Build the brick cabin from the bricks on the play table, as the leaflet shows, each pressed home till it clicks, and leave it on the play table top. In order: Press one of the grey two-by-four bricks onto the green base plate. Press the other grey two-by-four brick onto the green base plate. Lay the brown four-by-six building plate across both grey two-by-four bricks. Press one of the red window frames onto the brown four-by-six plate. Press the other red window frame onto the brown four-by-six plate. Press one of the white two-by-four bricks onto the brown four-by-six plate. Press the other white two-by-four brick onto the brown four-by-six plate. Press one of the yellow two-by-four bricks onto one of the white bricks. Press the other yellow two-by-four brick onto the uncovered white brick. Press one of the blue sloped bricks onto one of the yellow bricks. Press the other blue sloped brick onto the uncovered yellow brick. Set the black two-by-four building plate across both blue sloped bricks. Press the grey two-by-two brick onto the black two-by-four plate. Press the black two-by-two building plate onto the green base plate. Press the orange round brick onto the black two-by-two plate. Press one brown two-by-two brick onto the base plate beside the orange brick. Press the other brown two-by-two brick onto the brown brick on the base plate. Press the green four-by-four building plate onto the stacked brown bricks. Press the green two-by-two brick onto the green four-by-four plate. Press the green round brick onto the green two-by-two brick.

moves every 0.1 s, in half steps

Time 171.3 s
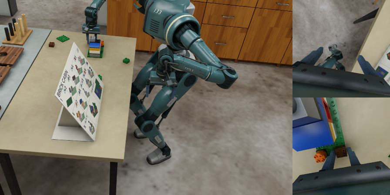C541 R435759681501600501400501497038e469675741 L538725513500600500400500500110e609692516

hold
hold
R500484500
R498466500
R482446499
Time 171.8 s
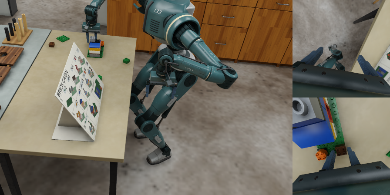C541 R435756682501600501400501497038e470674742 L538725513500600500400500500110e609692516

R461434493500502500503
R430446488
R402466481500500500504e451480452
R386484480500500500500e441480438
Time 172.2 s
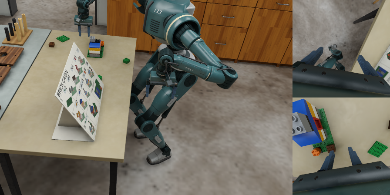C541 R421744679501600500400501498044e464671737 L538725513500600500400500500110e609692516

R380494479500502502500
R380500479
R382502480500502502505
R390506481
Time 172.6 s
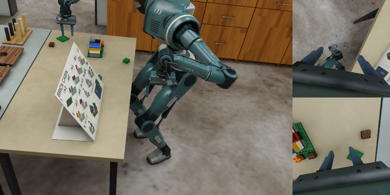C541 R395743675501600500400501499049e451670720 L538725513500600500400500500110e609692516

R398510482
R411520484
R426538488
R451548493
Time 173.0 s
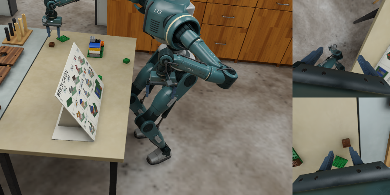C541 R375747671501600500400501499049e443677698 L538725513500600500400500500110e609692516

R477546497
R494532503
R500516502
hold
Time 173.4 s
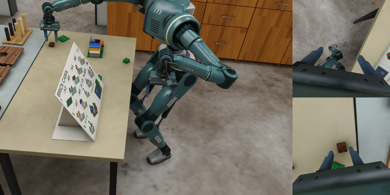C541 R373754671500600500400500499049e443682692 L538725513500600500400500500110e609692516

hold
R500500502
hold
hold
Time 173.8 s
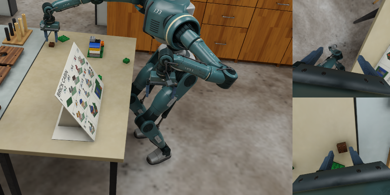C541 R373754671500600500400500499049e443682692 L538725513500600500400500500110e609692516

hold
R496512501500500500496
R494524501500498500492
R498530500
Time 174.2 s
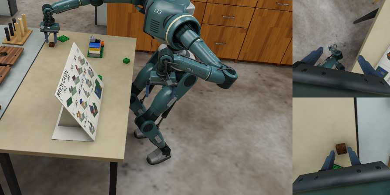C541 R372757671500600500400500499041e442684690 L538725513500600500400500500110e609692516

R500528500
R500518500
R500510500500500500483
R498504500
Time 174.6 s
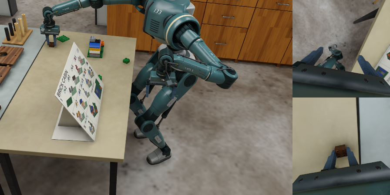C541 R372761671500600500400500499031e443686688 L538725513500600500400500500110e609692516

hold
R500502500
hold
hold
R502488500500500500490
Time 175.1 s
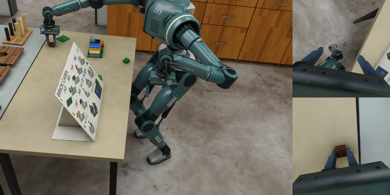C541 R372761671500600500400500498031e443687687 L538725513500600500400500500110e609692516

R506472501
R519456505
R537446507
R556448510e517446591
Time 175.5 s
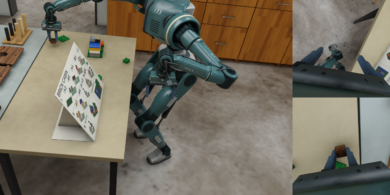C541 R376752672500600500400500499030e444679699 L538725513500600500400500500110e609692516

R579462513e530452595 Le500500500
R597474515
R609480517
R614484518
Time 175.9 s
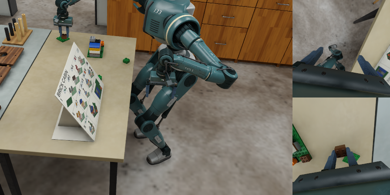C541 R396746675499600500400499499030e452670721 L538725513500600500400500500110e609692516

R616486518
R614488518
R614492520500498498500
R610500519
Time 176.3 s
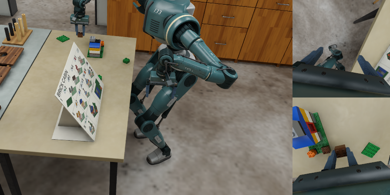C541 R421743679499600500400499498030e465671737 L538725513500600500400500500110e609692516

R589516514
R564530509
R533536505500500498500
R510530503
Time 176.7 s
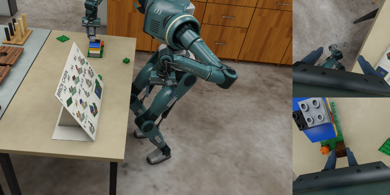C541 R435748681500600500400500498030e472673743 L538725513500600500400500500110e609692516

R500516500
hold
R500500500
hold
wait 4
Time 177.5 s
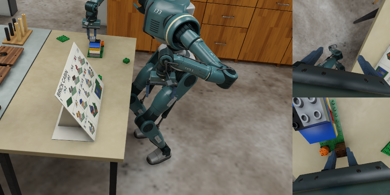C541 R435750681500600500400500498030e471673743 L538725513500600500400500500110e609692516

R500508500
R500516502
R500516502
R500514500
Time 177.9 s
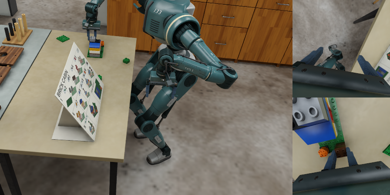C541 R435753682500600500400500498030e471674743 L538725513500600500400500500110e609692516

R500516500e491498495
R500520500e491498495
R500522500500500498500e491500493
R500524500
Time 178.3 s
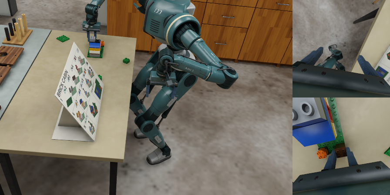C541 R435755682500600500400500498031e470673742 L538725513500600500400500500110e609692516

hold
hold
hold
R500512500
R500502500500500498510
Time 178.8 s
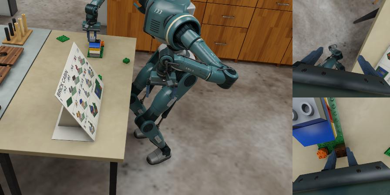C541 R435755682500600500400500498030e470673742 L538725513500600500400500500110e610692516

R500500500500500498508
R500500500500500500500
hold
hold
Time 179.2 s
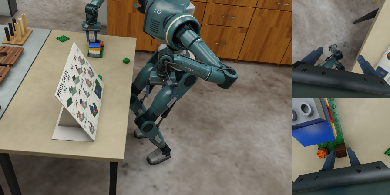C541 R435755681500600500400500498038e470673742 L538725513500600500400500500110e609692516

hold
R500486500
R498470500500502500504
R490448503500506500500
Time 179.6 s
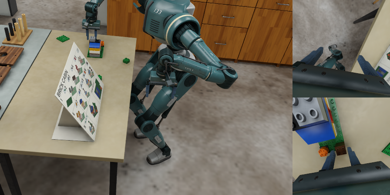C541 R435750682500600500400500499042e471673743 L538725513500600500400500500110e609692516

R477434507500512500510
R450440515500522500500
R420460523500528500510
R403482526500534500500
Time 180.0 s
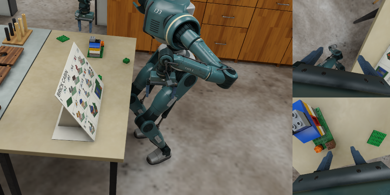C541 R422739685500600500401501516059e471671742 L538725513500600500400500500110e609692516

R393498529502540500511e458484461
R389506530502542500500e453486454
R391508530500540502509
R397526529500538502500
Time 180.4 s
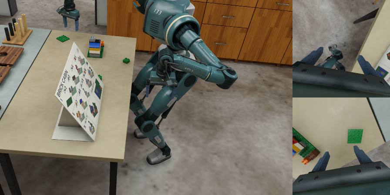C541 R398740692501600500411501546077e461669733 L538725513500600500400500500110e609692516

R407544527500536502505
R434564519500528502500
R463572511500520502500
R484560504
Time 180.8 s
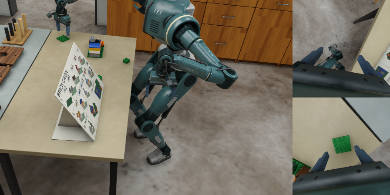C541 R386753696501600499421501562082e453674722 L538725513500600500400500500110e609692516

R494542501502504500500
R500520500
hold
hold
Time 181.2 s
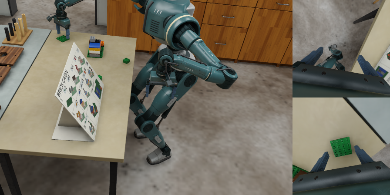C541 R386757696501600500422500563082e452677720 L538725513500600500400500500110e609692516

hold
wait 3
R498512500500500502495
R496522499500500502491
R496526499
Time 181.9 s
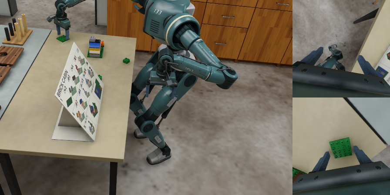C541 R385759696500600500422500563073e451678720 L538725513500600500400500500110e609692516

R498522498
R500512500
R500504500
hold
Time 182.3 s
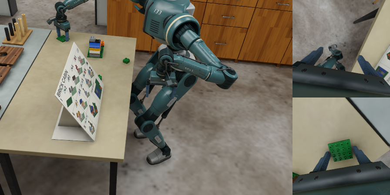C541 R385762696500600500422499562073e451679718 L538725513500600500400500500110e609692516

R500500500500500500483
hold
hold
hold
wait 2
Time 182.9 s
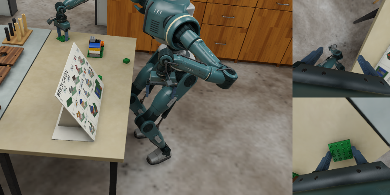C541 R385762696500600500422499563063e451679718 L538725513500600500400500500110e609692516

R502486500500496500490
R506468499500492500500
R525446492500486500500
R548432485500478500500
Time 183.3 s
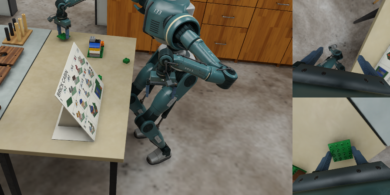C541 R387756695500600500418499558063e453676722 L538725513500600500400500500110e609692516

R576438479500468500500
R597452474500460498500
R611464470500456498500e553484559
R615470468500456498500e547490548
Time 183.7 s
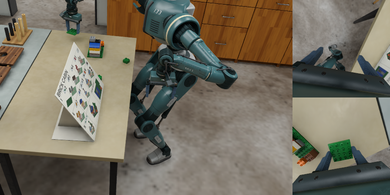C541 R407744689499600500405499533063e463671736 L538725513500600500400500500110e609692516

R615476468500458498500
R613484470500460498500
R593502475500468498500
R572522480500478498500
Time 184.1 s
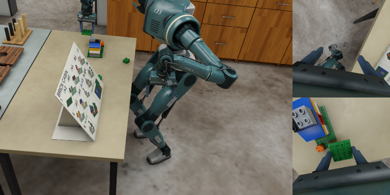C541 R430741683499600500400499504063e472671743 L538725513500600500400500500110e609692516

R541534488500488498500
R514532496
R502520500500498500500
hold
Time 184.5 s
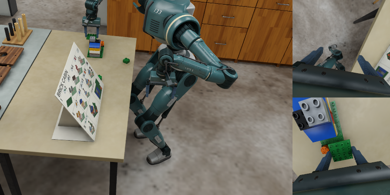C541 R435747681499600500400499499063e472673744 L538725513500600500400500500110e609692516

hold
hold
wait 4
R500508500
R500514498
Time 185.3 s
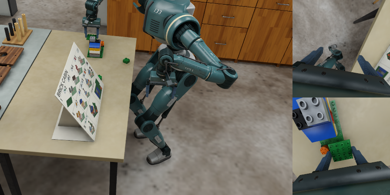C541 R435748681499600500400499499063e472673744 L538725513500600500400500500110e609692516

R500516498
R500514500
R502516500
R502518500500500498500
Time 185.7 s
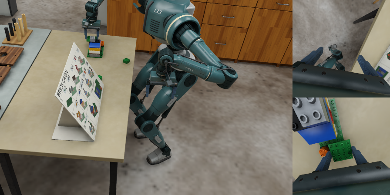C541 R435751681499600501400499498063e471673743 L538725513500600500400500500110e609692516

R502522500
R502526500
hold
hold
hold
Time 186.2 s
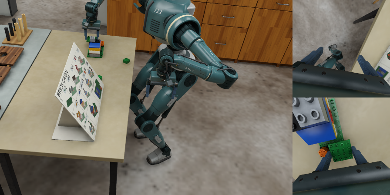C541 R435752681499600500400499498063e471673743 L538725513500600500400500500110e609692516

R502512500
R502502500500500500510
R502500500500500500508
hold
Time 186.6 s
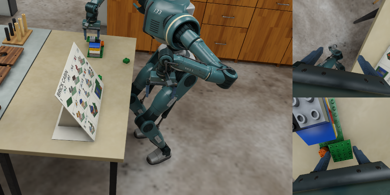C541 R435752681499600501400499498071e471674743 L538725513500600500400500500110e609692516

hold
hold
hold
R500484500
R500466500
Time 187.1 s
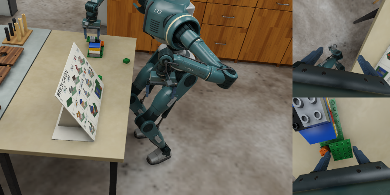C541 R435749681500600500400500499071e471673743 L538725513500600500400500500110e609692516

R509442493502504500500
R526430482504510499495
R554440464506516499500e490480489
R581464446508520499492
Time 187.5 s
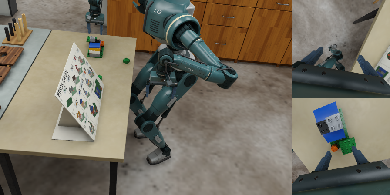C541 R444737675500600504400499508063e471671743 L538725513500600500400500500110e609692516

R594484436510524499500
R600498433510528497496
R602506433509530495500
R604506433509530495496e425480401
